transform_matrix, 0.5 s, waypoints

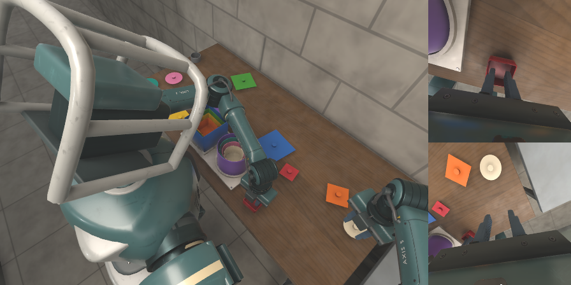R 468 -290 176, -1 0 -100, -16 -99 1, 36. L 329 -62 34, 0 0 -100, 26 -97 0, 20. Base. Camera 81 -254 811, 26 50 -83, 87 -49 -2
right matrix: 0.987 -0.160 -0.013 0.468 -0.160 -0.987 -0.003 -0.290 -0.013 0.005 -1.000 0.176; gripper: 0.036
left matrix: 0.965 0.261 -0.002 0.329 0.261 -0.965 0.001 -0.062 -0.001 -0.002 -1.000 0.034; gripper: 0.020
base: 0.000 0.000 0.000

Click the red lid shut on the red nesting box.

right matrix: 0.990 -0.143 -0.013 0.469 -0.143 -0.990 -0.003 -0.283 -0.012 0.005 -1.000 0.174; gripper: 0.037
left matrix: 0.965 0.261 0.002 0.329 0.261 -0.965 0.005 -0.062 0.003 -0.004 -1.000 0.037; gripper: 0.035
